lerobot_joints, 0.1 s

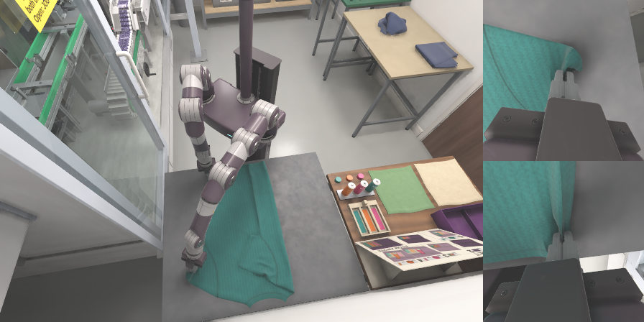R joints -40 48 38 100 -6 -6 0, 278 -2 155, -1 0 -100, 73 -68 -1, 5. L joints 6 93 -8 49 -11 23 20, 686 273 173, 39 12 -91, 29 -96 0, 4. Torso joints 852. Base. Camera 653 532 1302, -41 -33 -85, -61 79 -1
{"right_j1.pos": -40.3, "right_j2.pos": 48.2, "right_j3.pos": 37.9, "right_j4.pos": 99.8, "right_j5.pos": -6.5, "right_j6.pos": -5.7, "right_j7.pos": -0.2, "right_grip.pos": 5, "left_j1.pos": 6.1, "left_j2.pos": 92.8, "left_j3.pos": -8.1, "left_j4.pos": 49.1, "left_j5.pos": -11.1, "left_j6.pos": 22.8, "left_j7.pos": 20.3, "left_grip.pos": 4, "t1.pos": 852.2, "forward.pos": 0.0, "left.pos": 0.0, "turn_left.pos": 0.0}

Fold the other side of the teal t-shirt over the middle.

{"right_j1.pos": -40.3, "right_j2.pos": 49.9, "right_j3.pos": 32.5, "right_j4.pos": 103.9, "right_j5.pos": -16.8, "right_j6.pos": -5.6, "right_j7.pos": 10.0, "right_grip.pos": 7, "left_j1.pos": 6.8, "left_j2.pos": 86.9, "left_j3.pos": -6.8, "left_j4.pos": 55.5, "left_j5.pos": -12.3, "left_j6.pos": 22.5, "left_j7.pos": 23.9, "left_grip.pos": 7, "t1.pos": 852.4, "forward.pos": 0.0, "left.pos": 0.0, "turn_left.pos": 0.0}
